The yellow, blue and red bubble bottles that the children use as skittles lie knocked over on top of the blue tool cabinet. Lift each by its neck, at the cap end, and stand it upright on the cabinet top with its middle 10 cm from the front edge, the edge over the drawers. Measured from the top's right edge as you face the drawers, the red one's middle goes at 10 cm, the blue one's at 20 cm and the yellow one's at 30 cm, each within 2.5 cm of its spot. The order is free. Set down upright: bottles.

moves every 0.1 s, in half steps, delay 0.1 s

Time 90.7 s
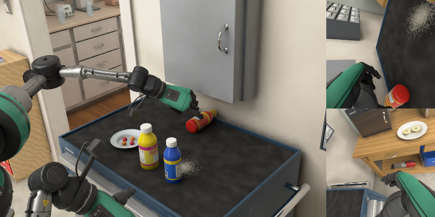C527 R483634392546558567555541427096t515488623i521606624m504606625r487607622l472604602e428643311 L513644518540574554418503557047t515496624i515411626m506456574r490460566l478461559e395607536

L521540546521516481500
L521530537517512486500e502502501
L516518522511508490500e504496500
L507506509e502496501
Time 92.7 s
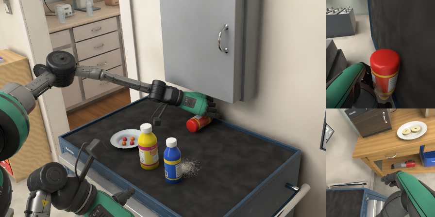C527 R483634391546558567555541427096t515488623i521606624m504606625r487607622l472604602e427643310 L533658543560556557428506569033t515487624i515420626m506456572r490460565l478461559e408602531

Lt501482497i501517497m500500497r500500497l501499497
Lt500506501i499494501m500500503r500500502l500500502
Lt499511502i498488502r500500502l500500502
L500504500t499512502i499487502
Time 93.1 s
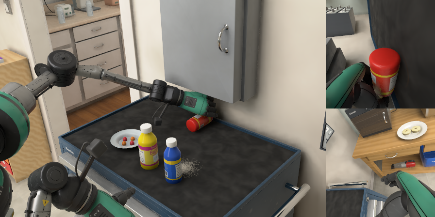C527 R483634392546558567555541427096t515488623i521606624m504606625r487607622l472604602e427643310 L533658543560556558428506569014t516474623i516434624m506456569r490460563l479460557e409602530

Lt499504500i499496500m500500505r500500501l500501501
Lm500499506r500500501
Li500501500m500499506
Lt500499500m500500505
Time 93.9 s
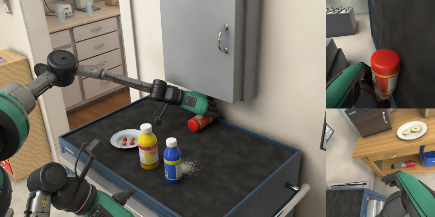C527 R483634391546558567555541427096t515488623i521606624m504606625r487607622l472604602e427643310 L534657543560556557428506569028t515483624i515423626m506456576r490460566l479461560e409602530

Lt500499500i500502500m500501500
L500508504t500495500i500506500m500500499
L500506504m500500499
L498504504t500495500i500506500
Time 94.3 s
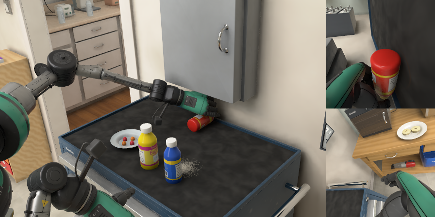C527 R483634391546558567555541427096t515488623i521606624m504606625r487607622l472604602e427643310 L534657543560556557428506569024t515481625i515426626m506457575r490460566l479461560e409602530

Lt500496500i500506500
Lt500496500i500506500
Lt500496500i500507500
Lt500495500i500507500
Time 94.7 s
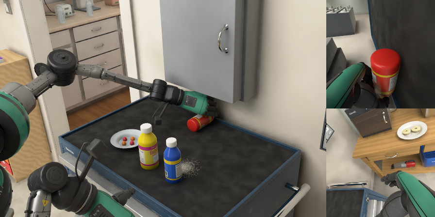C527 R483634391546558567555541427096t515488623i521606624m504606625r487607622l472604602e427643310 L533657543560556557428506569015t515476625i515433626m506457574r490460566l479461560e409601530

Lt500495500i500502500
Lt500498500i500505499
Lt501494498i502509497m500500499r500500499l500499499
Lt501489497i502514496m500500497r500500497l501500497
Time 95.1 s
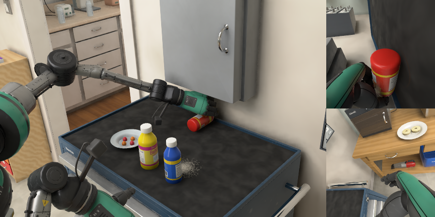C527 R483634391546558567555541427096t515488623i521606624m504606625r487607622l472604602e427643310 L533657543560556558428506569012t515473625i515435626m506457574r490460566l479461560e409601530

Lt501487496i502516495m500500497
Li502514496m500500497r500500497l501500497
Lm500500497r500500497l501500497
Lt502487497m500500497
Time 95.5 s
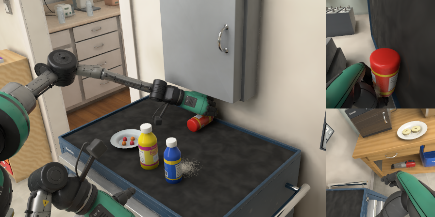C527 R483634391546558567555541427096t515488623i521606624m504606625r487607622l472604602e427643310 L534658543560556558428506569011t514473624i515437626m506457571r490460563l479461557e409601530

Li502514496m500500497r500500497l500500498
L495502491
L486502481m500500497r500499497l500499498
L475502472499500502500
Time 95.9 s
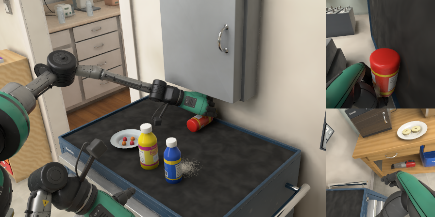C527 R483634391546558567555541427096t515488623i521606624m504606625r487607622l472604602e427643310 L533658542560556558428506569011t514473624i515437626m507456567r490460559l479461554e409602530

L469502465498500504500t503487497m500500497l500499498
L469500461495500507500
L468498458493502510500t503488497i502512496m500499498r499499499l500499499
L470498459492502514500t503487497i502513496
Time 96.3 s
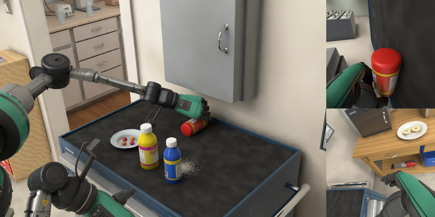C527 R483634392546558567555541427096t515488623i521606624m504606625r487607622l472604602e427643310 L527658535558559556428505569011t515473624i515437626m507456564r491459557l479460552e403605533

L471498461488500517500t502488497i502512496m500499499r499499499l500499499
L474498465488500517500r500498499
L477498468488500517500t501492498i501508498
L479498473492500514500t502494499i501506499m500500501r500499500l500500501
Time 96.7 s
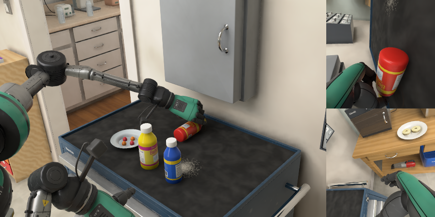C527 R483634391546558567555541427096t515488623i521606624m504606625r487607622l472604602e427643310 L521658528551569552428502569011t515473624i515438625m507455563r490458556l478458551e400603534

L483498478493500512500m500500502r500500502
L490500487t502494499i501507498l501501502
L496500494
L498500499499500502500m500501501r500501501
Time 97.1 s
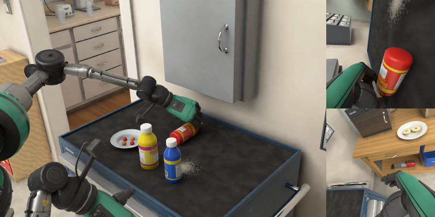C527 R483634391546558567555541427096t515488623i521606624m504606625r487607622l472604602e427643310 L518657524547574549428500569012t515473624i515437626m507455564r490457558l478459552e399602534

L500500500t501492498i501508498
Lt501493499i501507499m500500501
Lt501494499i501506499
Lt501497499i501503499
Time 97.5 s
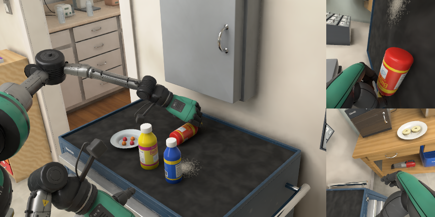C527 R483634391546558567555541427096t515488623i521606624m504606625r487607622l472604602e427643310 L518657524546574548428500569012t515473624i515437626m507456565r490458559l479459553e399601534

Lt500501500i500500499
Li500499500
Lt500502500i499498500m500500499
L500500500t501502500i500498500
Lt501504500i500496500
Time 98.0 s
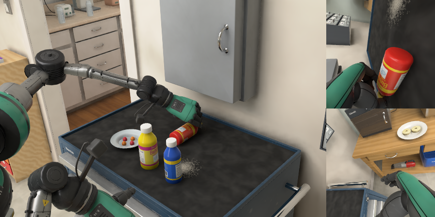C527 R483634392546558567555541427096t515488623i521606624m504606625r487607622l472604602e427643310 L518658524546574548428500569014t515475624i515435626m507456566r490458559l479459553e399601534

Lt500508500i500490500m500500502r500500502l500501502
Lt500505500i500492500l500502503
Lt500502500m500501507l500501505
Lm499501507r500500502
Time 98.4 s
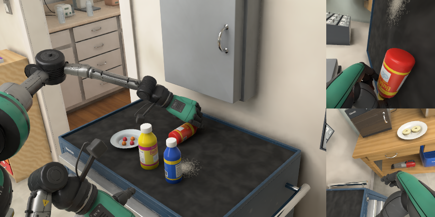C527 R483634392546558567555541427096t515488623i521606624m504606625r487607622l472604602e427643310 L518658524546574548428500569025t515481624i515427626m507456566r490458560l479461555e399601534

hold
Lm500500503r500500502l500500502
L502500505r500500502
L505504513500498500500
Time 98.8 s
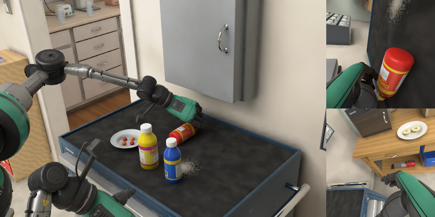C527 R483634392546558567555541427096t515488623i521606624m504606625r487607622l472604602e427643310 L518658524546574548428500569025t515481624i515425626m506457573r490458562l478461558e399601534

L505504513r500500502
Ll501500500
Lr500501501
Lr500501501
